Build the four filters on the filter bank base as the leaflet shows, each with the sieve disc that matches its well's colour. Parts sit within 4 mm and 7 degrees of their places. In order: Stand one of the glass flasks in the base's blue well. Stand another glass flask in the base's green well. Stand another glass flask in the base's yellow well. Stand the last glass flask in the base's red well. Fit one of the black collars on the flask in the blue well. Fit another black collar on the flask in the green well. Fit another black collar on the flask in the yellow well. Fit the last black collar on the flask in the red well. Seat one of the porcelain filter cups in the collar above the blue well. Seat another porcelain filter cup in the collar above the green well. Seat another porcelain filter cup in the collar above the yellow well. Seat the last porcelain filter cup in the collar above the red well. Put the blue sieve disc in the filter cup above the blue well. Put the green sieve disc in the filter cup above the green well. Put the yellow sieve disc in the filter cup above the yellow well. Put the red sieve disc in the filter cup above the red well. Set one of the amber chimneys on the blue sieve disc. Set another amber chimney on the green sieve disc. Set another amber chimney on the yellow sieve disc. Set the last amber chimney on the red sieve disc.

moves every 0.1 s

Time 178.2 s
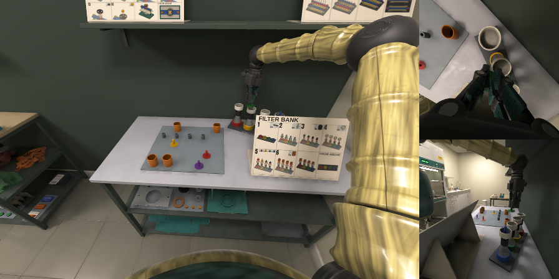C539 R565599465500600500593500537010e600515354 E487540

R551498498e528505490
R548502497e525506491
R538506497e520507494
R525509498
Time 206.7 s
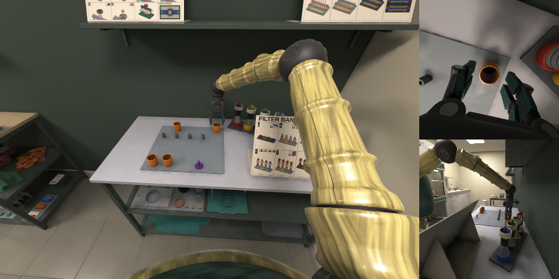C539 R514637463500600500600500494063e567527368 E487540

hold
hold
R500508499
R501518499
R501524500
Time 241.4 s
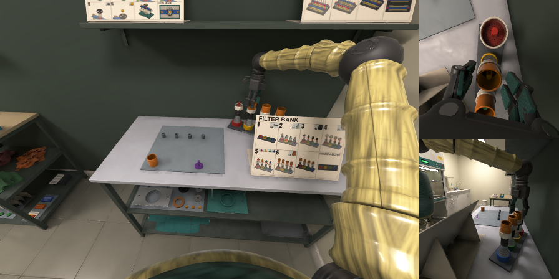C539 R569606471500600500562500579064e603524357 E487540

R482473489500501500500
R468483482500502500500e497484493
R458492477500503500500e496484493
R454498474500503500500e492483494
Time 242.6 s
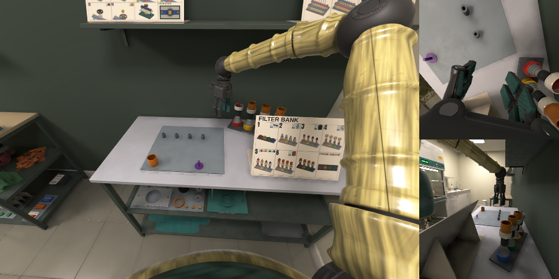C539 R517607441500600500570499572064e588506353 E487540

R453513474500502500500e476495503
R454512474500502501500
R453512473500503501500
R454512473
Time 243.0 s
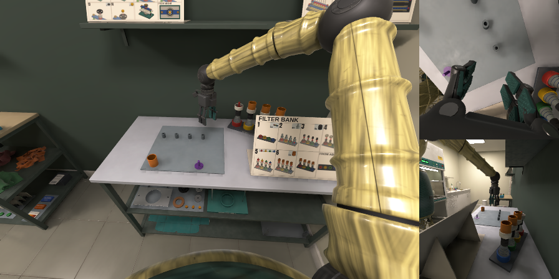C539 R497613430500600500573499569064e576503354 E487540

R454513473500502500500e470497502
R455513474500503500500
R454513474499503501500
R453512474500502501500
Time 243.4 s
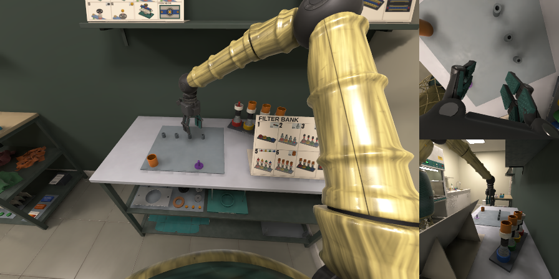C539 R477618418500600500575500566064e561502355 E487540

R453512473500502501500e465500501
R454512473500503500500e465502501
R454512474500503500500e463503499
R455513474500502500500e462503498
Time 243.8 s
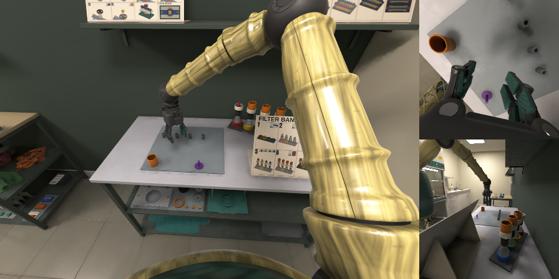C539 R457624407501600500578499563064e545502355 E487540

R454513473500502501500e462503497
R454513473500503501500e461504496
R458513475e463506495
R462513479e467508496
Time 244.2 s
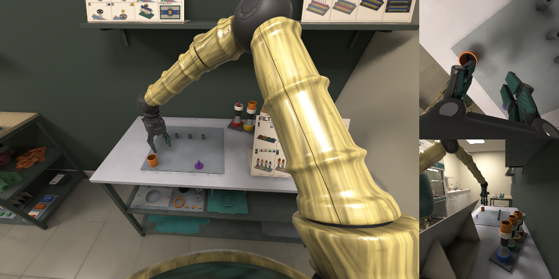C539 R438630395501600500580500560064e528504353 E487540

R469513482e473509498
R478513487
R487511492
R494508496
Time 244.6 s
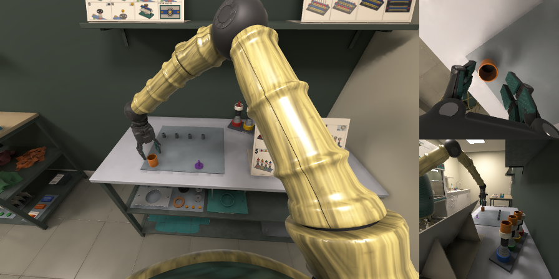C539 R428635389500600500580500560064e518507352 E487540

R498504499
hold
R500500500500501500500
hold
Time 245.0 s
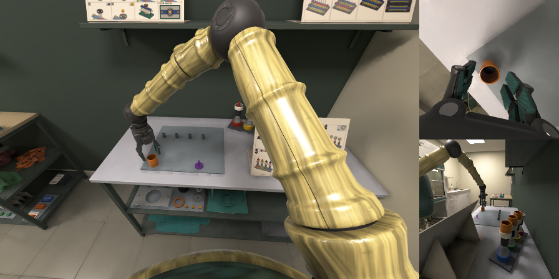C539 R427636389500600500580500560064e517508352 E487540

R500500500500500500500
R500501500
R500509500
R500518500
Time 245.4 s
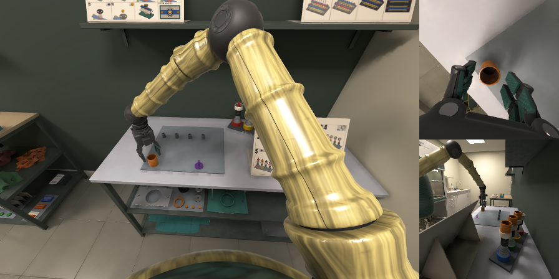C539 R427639389500600500580500560063e517509353 E487540

R500523500
R500523500
R500517500
R501510500
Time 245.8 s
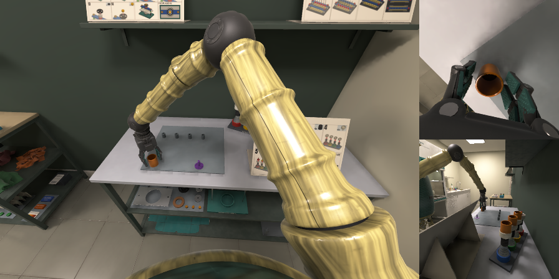C539 R428647389500600500580500560064e514513354 E487540

R501504500
R500501499
hold
hold
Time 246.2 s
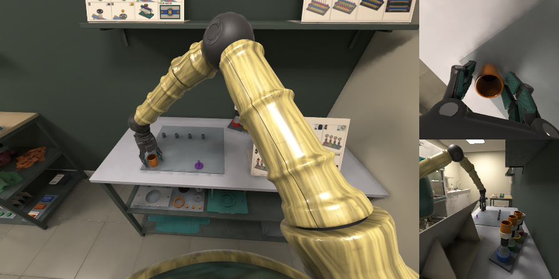C539 R428648389500600500580500560064e513514354 E487540

R500500500500500500475
hold
hold
hold
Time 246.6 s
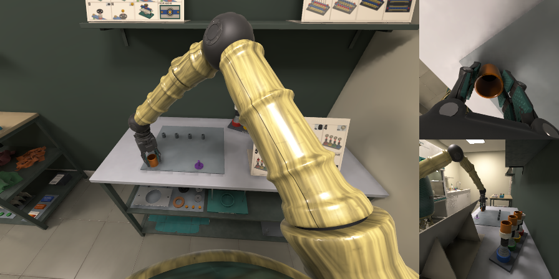C539 R428648389500600500580500560046e513514354 E487540

R500498500
R501493501e506498501
R504486503
R515483511
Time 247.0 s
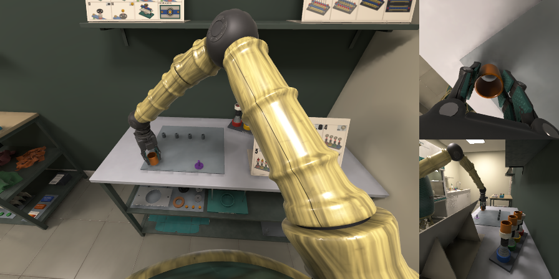C539 R429644390500600500580500560045e515513354 E487540

R528483520
R536484527e535493507
R540483530e538495508
R541484530e537495506
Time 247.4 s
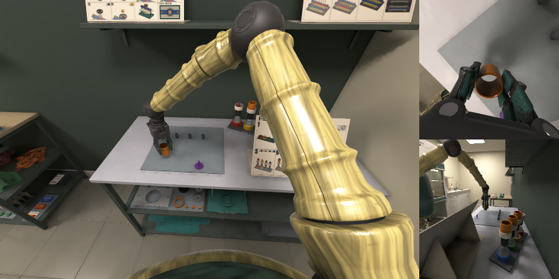C539 R445637402500600500580500560045e529509357 E487540

R540484529e535496504
R540484530e534497503
R542484531e534498503
R541484531e533499503
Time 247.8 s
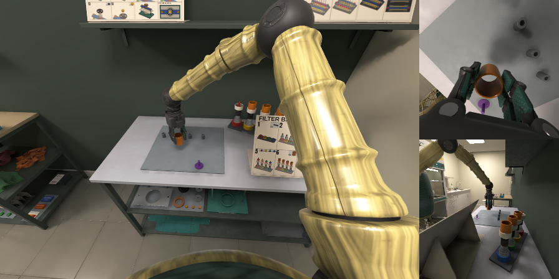C539 R463630415500600500580500560045e545508358 E487540

R541483530e532499502
R540484530e530500501
R541484530e529501501
R540484530e527502500
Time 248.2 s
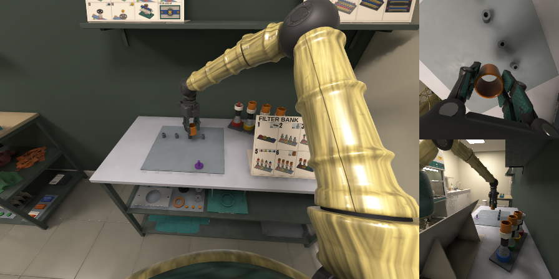C539 R480623428500600500580500560045e558508359 E487540

R541484531e526503500
R541484530e525504500
R540484530e523504500
R540484530e521505501
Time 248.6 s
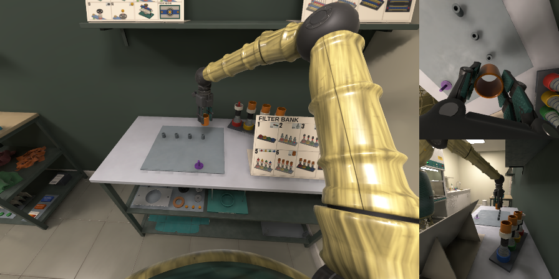C539 R498616442500600500580500560045e570510359 E487540

R540484530e520506501
R540484530e518507501
R540484530e516508501
R541483530e514508502
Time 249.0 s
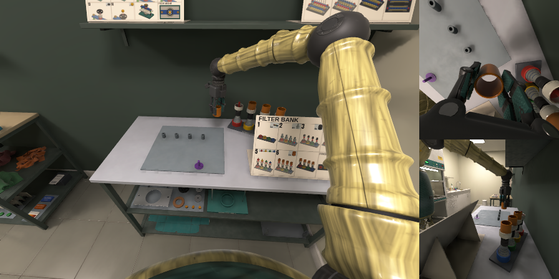C539 R516609455500600500580501560045e578513360 E487540

R541484530e512510503
R540484530
R540485530
R539484530
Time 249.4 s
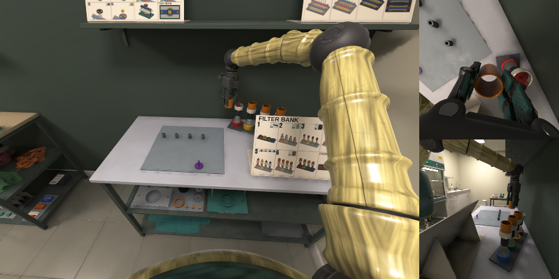C539 R533602469500600500580501560045e582518362 E487540

R539485529
R537491527
R533499524e501521509
R522507517
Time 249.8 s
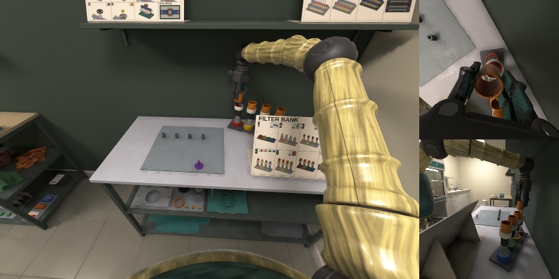C539 R549600480500600499580501560045e582526365 E487540

R511511509
R502510502
R499507499
R499504499
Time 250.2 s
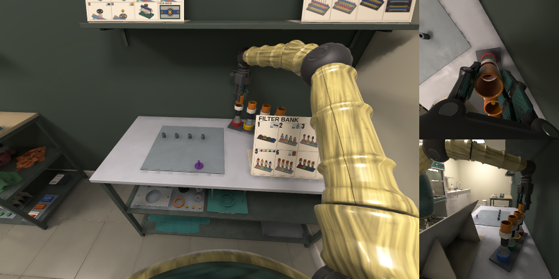C539 R550604481500600500580500560045e583529367 E487540

R500503499
R500502499
R499501499
hold
